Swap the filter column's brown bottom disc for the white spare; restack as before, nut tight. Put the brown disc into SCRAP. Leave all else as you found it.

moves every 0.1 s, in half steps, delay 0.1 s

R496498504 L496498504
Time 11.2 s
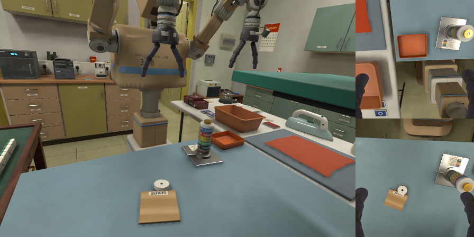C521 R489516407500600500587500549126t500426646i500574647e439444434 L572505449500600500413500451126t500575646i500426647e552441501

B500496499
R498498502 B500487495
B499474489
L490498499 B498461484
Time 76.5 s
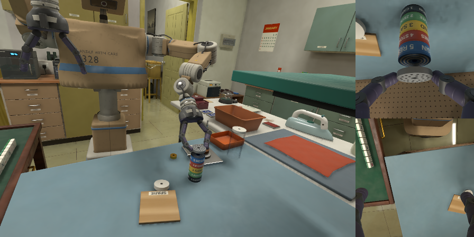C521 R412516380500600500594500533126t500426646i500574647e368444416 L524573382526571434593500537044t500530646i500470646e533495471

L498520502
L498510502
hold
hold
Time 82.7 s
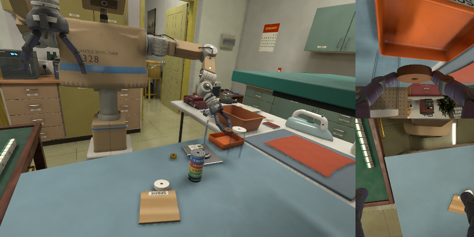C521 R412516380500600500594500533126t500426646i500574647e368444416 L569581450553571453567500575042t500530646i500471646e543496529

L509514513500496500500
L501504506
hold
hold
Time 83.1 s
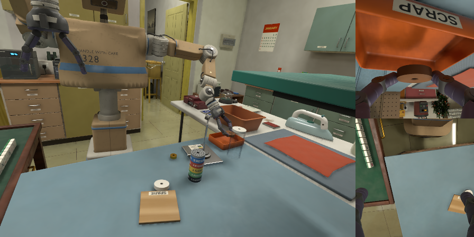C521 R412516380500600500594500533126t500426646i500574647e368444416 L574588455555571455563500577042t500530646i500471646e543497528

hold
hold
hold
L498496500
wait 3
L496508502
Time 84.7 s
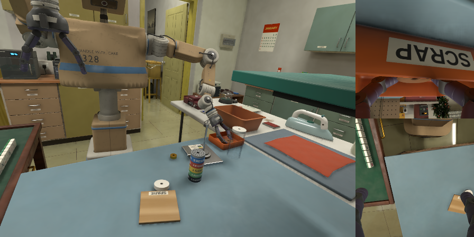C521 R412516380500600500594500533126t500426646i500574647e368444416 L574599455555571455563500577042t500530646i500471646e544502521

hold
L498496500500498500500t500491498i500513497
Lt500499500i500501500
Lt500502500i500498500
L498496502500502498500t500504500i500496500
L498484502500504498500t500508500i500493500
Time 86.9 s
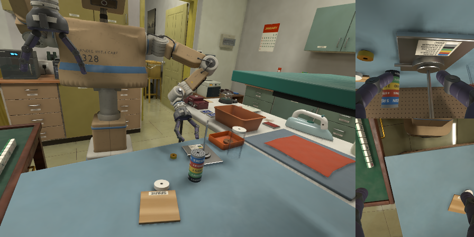C521 R412516380500600500594500533126t500426646i500574647e368444415 L519588428533567434589501545060t500538646i500462647e542512502

L449506399498518500500
L451506397498516500500
L453506397498518500500e465512423
L453506397498518500500
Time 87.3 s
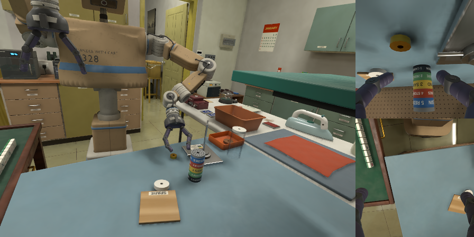C521 R412516380500600500594500533126t500426646i500574647e368444415 L508590406525566429594501533060t500538646i500462647e537516487

L455504398498518500500
L457504402498516500500
L462502414498514500500
L471500439500512500500
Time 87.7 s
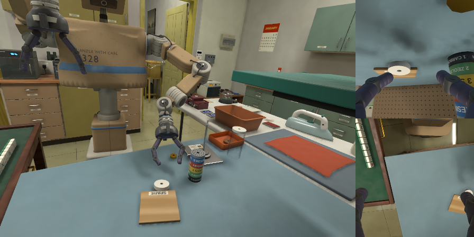C521 R412516380500600500594500533126t500426646i500574647e368444416 L500592386517565426597501523060t500538646i500462647e528519472

L481498462500508500500
L489498483
hold
hold
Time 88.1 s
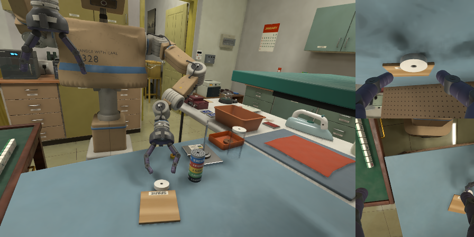C521 R412516380500600500594500534126t500426646i500574647e368444416 L495593374511565425599501516060t500538646i500462647e522520466

hold
hold
hold
L500496504
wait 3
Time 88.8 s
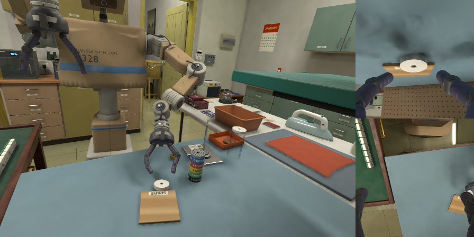C521 R412516380500600500594500533126t500426646i500574647e368444416 L495593375511565425599501516060t500538646i500462647e523520466

L499504494
L499510486
L498520476500500498500
L501524470
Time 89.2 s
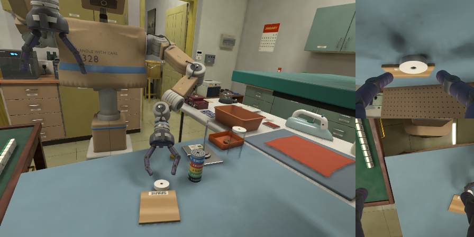C521 R412516380500600500594500533126t500426646i500574647e368444416 L495594373511565425599501516060t500538646i500462647e521521465

L500522474
L500514482
L499504492
hold
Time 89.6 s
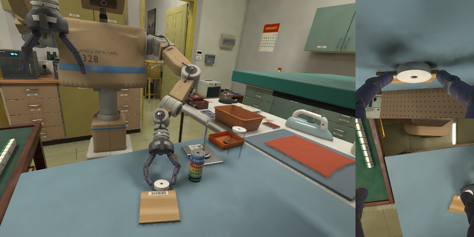C521 R412516380500600500594500534126t500426646i500574647e368444416 L496599367512565425599500516060t500538646i500462647e516523462

L498496502
hold
Lt500494500i500506500
Lt500498500i500502500
Lt500493499i500511499
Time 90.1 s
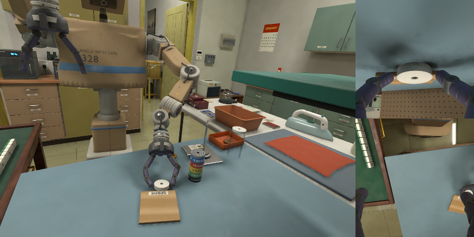C521 R412516380500600500594500533126t500426646i500574647e368444416 L496599367512565425599500516056t500536646i500464647e515524461

Lt500495500i500505500
Li500505500
Lt500500501i500501500
Lt500495499i500511498
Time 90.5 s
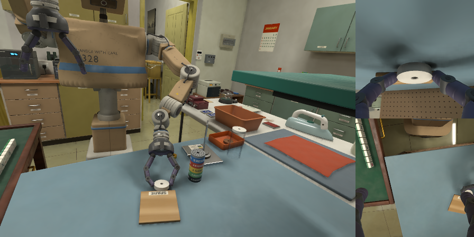C521 R412516380500600500594500533126t500426646i500574647e368444416 L495599367512565425599500516047t500532646i500469647e515524461

Lt500488497i500520495
L498496502t500483495i500525492
L498486502i500523493
L498470502t500482495i500524492e507482495
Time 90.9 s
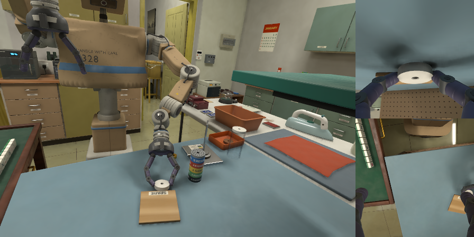C521 R412516380500600500594500533126t500426646i500574647e368444416 L495599367512565425599500516043t500531646i500471646e515524461

L500446502e518470498
L501428506e526462500
L507416513500498500500
L516410522502494500500
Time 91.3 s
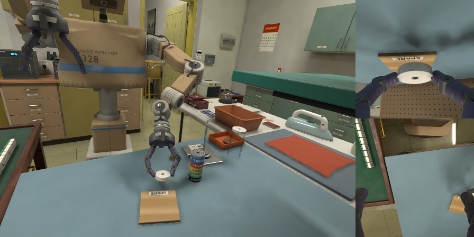C521 R412516380500600500594500533126t500426646i500574647e368444416 L496588368512564425599500516043t500530646i500471646e519518462

L529416539504490500500
L539422554506488503500
L548434565508486503500
L556442571508482503500e533462535
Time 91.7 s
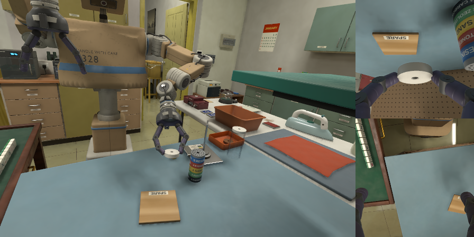C521 R412516380500600500594500533126t500426646i500574647e368444416 L503571376516567427597501523043t500530646i500471646e528510468

L557448575510482503500
L557450577510482503500
L557452577510480503500
L559454578510480503500
